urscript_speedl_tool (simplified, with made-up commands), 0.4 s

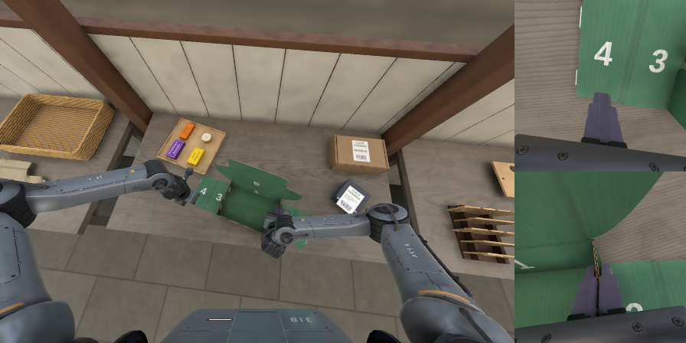R 98 784 126, 21 67 71, 96 1 -29, 7. L -288 774 169, 2 100 2, 92 -1 -40, 0. Base. Head 0 69. Camera 841, 0 93 36, 100 0 0

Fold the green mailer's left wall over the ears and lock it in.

right: speedl(in_tool([0.000, 0.000, 0.000, 0.00, 0.00, 0.00]), a=5)
right: rq_move(255)
left: speedl(in_tool([0.132, -0.125, 0.081, 0.32, -0.13, 0.11]), a=5)
left: rq_move(255)
set_base([0.000, 0.000, 0.000])
set_head([0.00, 0.00])
